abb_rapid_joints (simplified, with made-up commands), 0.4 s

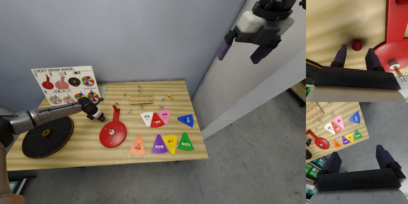R joints 127 28 -111 72 -59 98 -140, 582 -201 546, 0 0 -100, 0 -100 0, 94. L joints 77 65 -112 90 84 -57 13, 474 458 52, 0 0 -100, -26 -97 0, 52. Torso joints 419. Base. Head 11 56. Camera 230 13 736, 55 10 -83, 18 -98 0
T_ROB_R: MoveAbsJ [127.1,28.5,-110.8,72.3,-59.0,98.5,-139.8], v10, fine, tool0;
T_ROB_R: g_MoveTo 94.0;
T_ROB_L: MoveAbsJ [77.3,64.6,-111.6,90.0,83.6,-56.9,13.3], v10, fine, tool0;
T_ROB_L: g_MoveTo 51.9;
Set_torso [419.1];
Set_base [0.0,0.0,0.0];
Set_head [10.6,56.2];

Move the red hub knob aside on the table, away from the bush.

T_ROB_L: MoveAbsJ [74.0,62.5,-111.6,86.7,83.4,-53.9,12.7], v80, fine, tool0;
T_ROB_L: g_MoveTo 52.5;
Set_base [-0.1,-0.2,0.0];
